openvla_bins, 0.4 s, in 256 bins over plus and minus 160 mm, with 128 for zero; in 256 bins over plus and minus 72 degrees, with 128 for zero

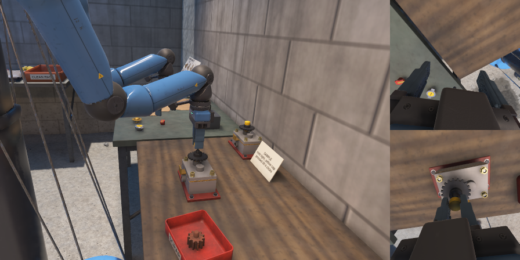R 10 44 907, -5 93 36, 22 36 -91, 23. L -128 -88 1177, -4 93 36, -53 28 -80, 94. Base. Camera 517, 4 -93 -36

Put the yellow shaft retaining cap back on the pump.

129 131 127 128 128 128 1 128 128 128 128 128 128 255 128 128 128
